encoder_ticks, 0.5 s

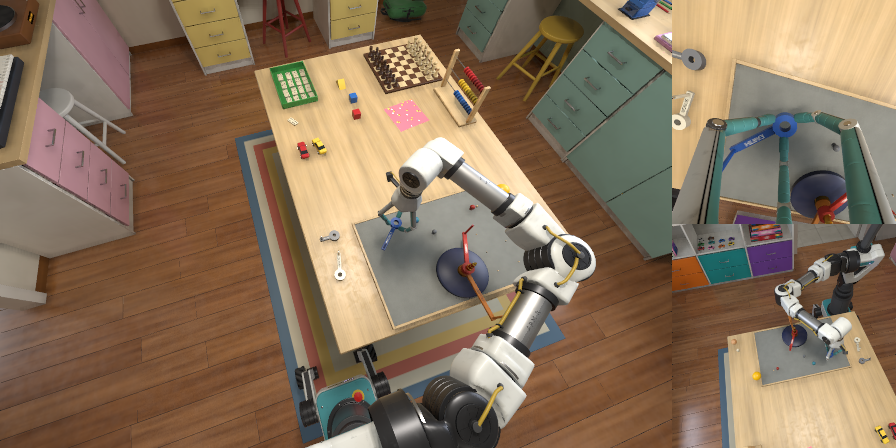R joints 113 65 -90 95 -87 96 -45, 576 -333 94, 0 0 -100, -25 -97 0, 33, tips 0 -21 199, 21 12 199, -20 11 199. Torso joints 154. Base. Camera 265 -27 925, 40 -12 -91, -31 -95 -1
3337,2787,1020,3132,1064,3143,1532,33,0,-21,199,21,12,199,-20,11,199,154,0,0,2048

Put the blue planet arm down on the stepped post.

3427,2951,1048,3227,1103,3263,1883,17,0,-8,195,3,2,193,-2,3,193,155,0,0,2048
